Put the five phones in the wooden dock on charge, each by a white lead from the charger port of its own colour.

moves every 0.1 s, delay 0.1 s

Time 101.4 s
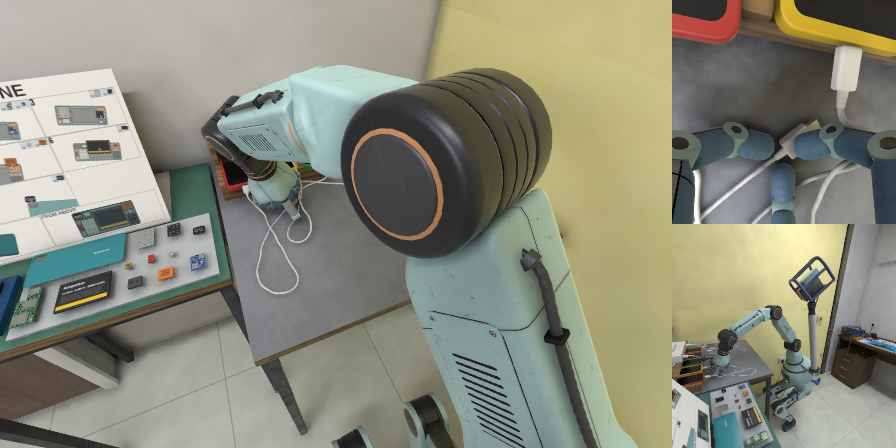C547 R471611378517593533598482501018t500483633i514508633m485508633e516525296 E478547

hold
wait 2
R501502501t500505500i495497500m505497500
R501503501
R501505501t500505500
R500506501t500505499i496498500m505497499
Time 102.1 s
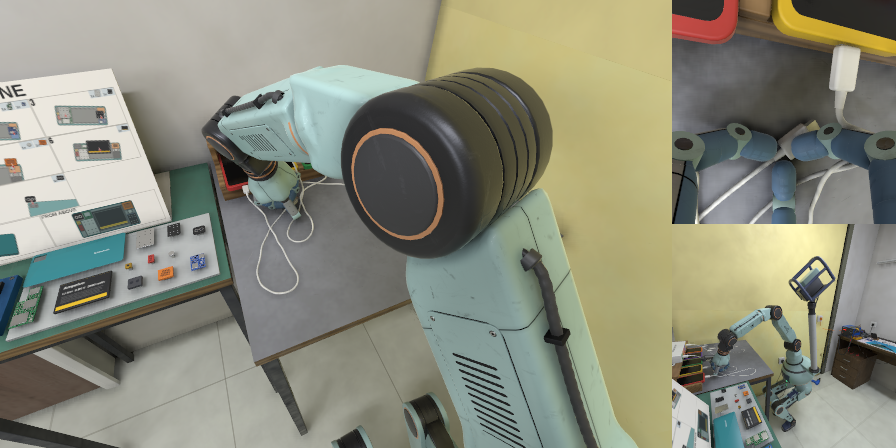C547 R472611378517593534598482501010t500487633i512506632m489507633e516525296 E478547

R500507501t500500499i496498500m501500499
R500508501
Ri497498501
hold
hold
Rt500501500i502501503m501499499
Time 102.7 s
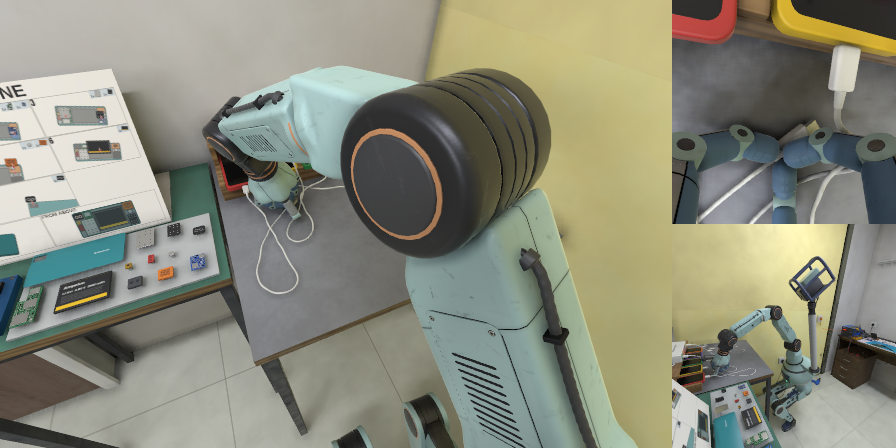C547 R472611379517593534598482501006t500487632i507504629m489507633e516525297 E478547

Rt500503498i500500501m504497497
R500507500t500506496i497498498m508494494
Rt500509494i492496495m513492490
Rt500508495i492496496
R499505502m510493492
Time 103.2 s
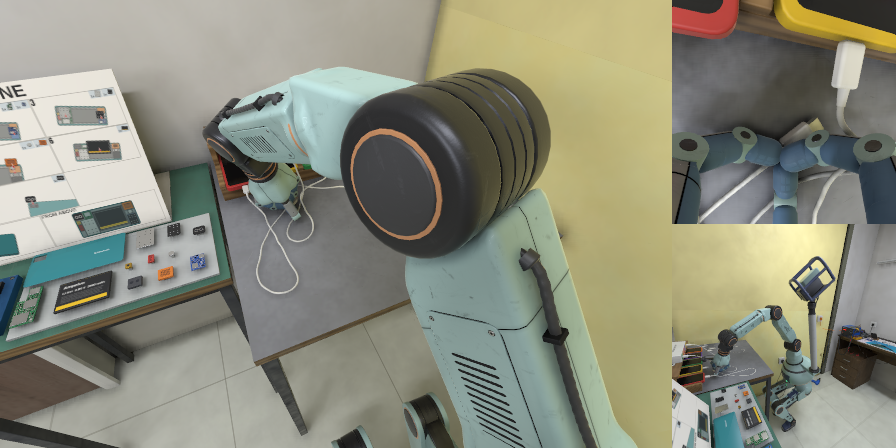C547 R472612378517593533598482501001t500490631i505503627m492506630e516525296 E478547

R500501502
R500498501
R500494501t500508495i492495495m511492492
R500489500
R500484500t500506497i495497497m507495495
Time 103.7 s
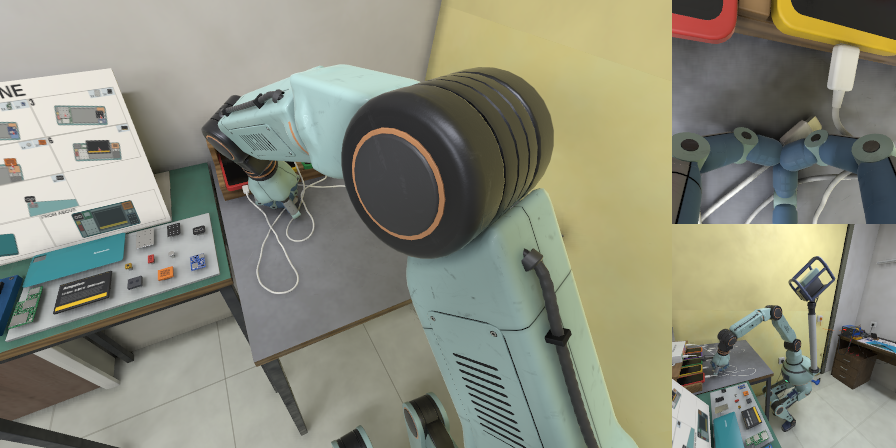C547 R472610378517593533598482501000t500490631i505502629m492505631e517524296 E478547

R499483500m508495495
R499490500
R500497500t500506496i494497496m508494494
hold
hold
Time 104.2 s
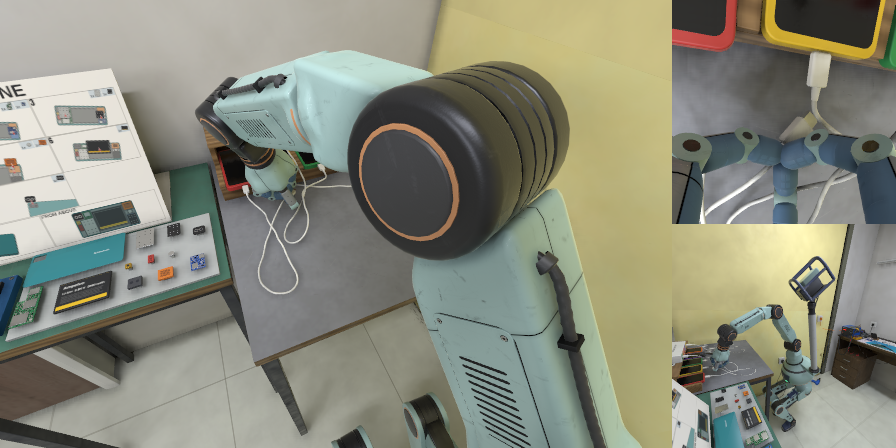C547 R472605378517593533598482501000t500491632i505503630m493505632e518523295 E478547

R497498495
R494495490
R493487487
R492478487
R492470490500499500500
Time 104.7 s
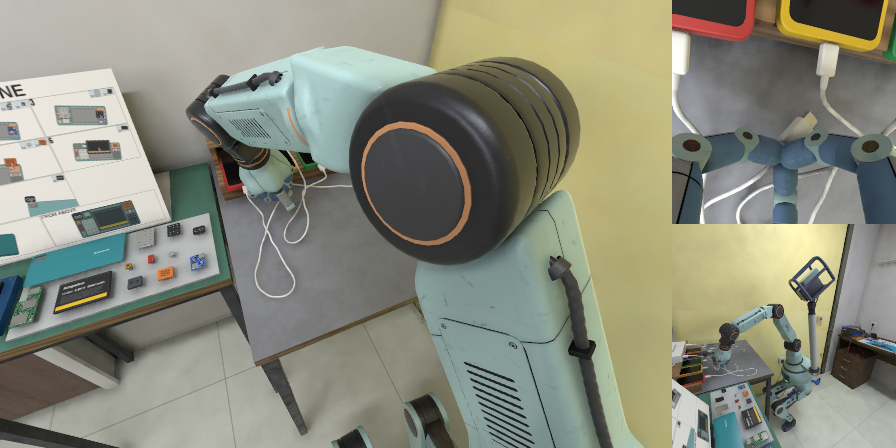C547 R469600374517593533598482501000t500491632i505503630m493505632e518521292 E478547

R495465495500497500500
R503462507501491501500
R512461520502484502500
R520470532503478501500
R525480539505474501500
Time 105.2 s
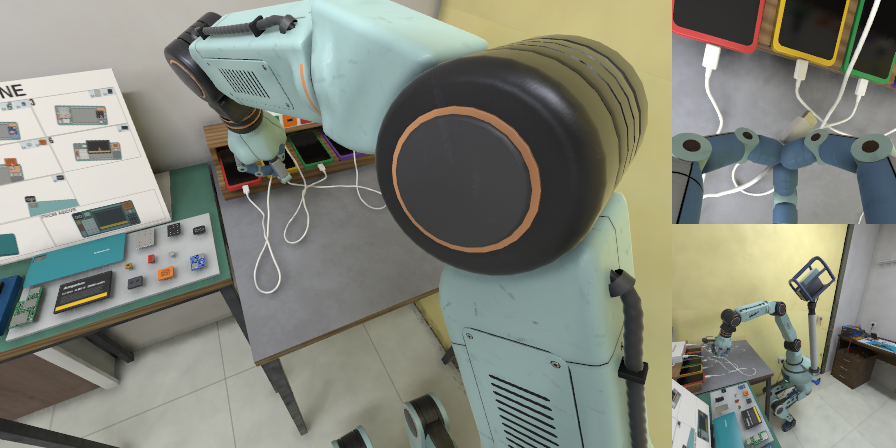C547 R471581378509592538597483519000t500491632i505503630m493505632e524517289 E478547

R526488541507474501500
R527490541509473500500t500507495i492496495m509493492
R526493541510473499500t500508494i491495493m511493491
R524496540510476498500t500509494i490495493m512492490
R515504534508483498500
